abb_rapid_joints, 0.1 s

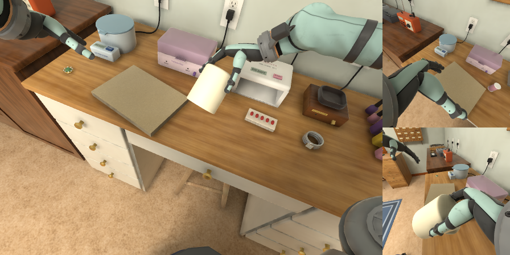R joints 63 100 -51 112 146 -47 31, 495 -259 954, -24 66 -71, 97 21 -13, 75, tips 12 -4 105, 18 87 105, 3 81 106. L joints 114 55 -86 94 109 -54 111, 603 0 1004, -14 -71 -69, -93 -15 34, 81, tips 13 19 99, 18 -97 100, 3 -97 101. Torso joints 154. Camera 197 -35 1255, 50 -30 -81, -39 -92 10
T_ROB_R: MoveAbsJ [63.2,99.9,-51.4,111.8,145.8,-47.3,30.8], vmax, fine, tool0;
T_ROB_R: g_MoveTo 75.2;
T_ROB_R: Set_thumb [11.9,-3.7,105.0];
T_ROB_R: Set_index [18.0,87.1,104.9];
T_ROB_R: Set_middle [2.9,80.9,106.4];
T_ROB_L: MoveAbsJ [114.4,55.3,-86.1,93.7,108.7,-54.0,111.5], vmax, fine, tool0;
T_ROB_L: g_MoveTo 80.6;
T_ROB_L: Set_thumb [12.7,18.6,99.0];
T_ROB_L: Set_index [17.7,-97.3,99.9];
T_ROB_L: Set_middle [3.4,-97.4,100.8];
Set_torso [154.0];

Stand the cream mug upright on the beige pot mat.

T_ROB_R: MoveAbsJ [65.4,95.3,-53.0,108.4,146.5,-45.7,36.7], vmax, fine, tool0;
T_ROB_R: g_MoveTo 60.1;
T_ROB_R: Set_thumb [13.5,23.3,106.3];
T_ROB_R: Set_index [16.3,66.3,108.9];
T_ROB_R: Set_middle [3.9,75.9,106.1];
T_ROB_L: MoveAbsJ [110.2,56.0,-84.3,92.8,108.7,-48.2,111.2], vmax, fine, tool0;
T_ROB_L: Set_thumb [12.7,19.1,99.3];
T_ROB_L: Set_index [17.7,-97.5,99.8];
T_ROB_L: Set_middle [3.4,-98.1,100.1];
